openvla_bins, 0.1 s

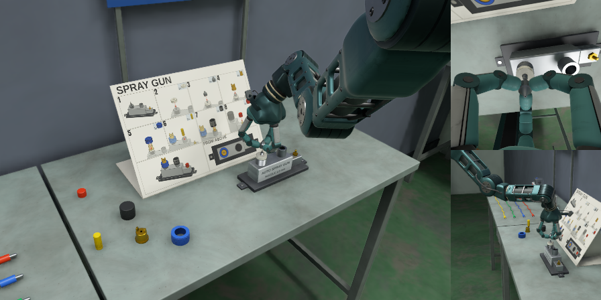R 102 -5 1022, -3 84 54, 100 5 -3, 13, tips 0 -16 136, 12 7 136, -12 7 136. Base. Camera 1498, 4 -84 -54

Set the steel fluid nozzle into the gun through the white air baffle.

128 129 129 128 128 128 0 128 128 128 128 128 128 128 128 128 128 128 128
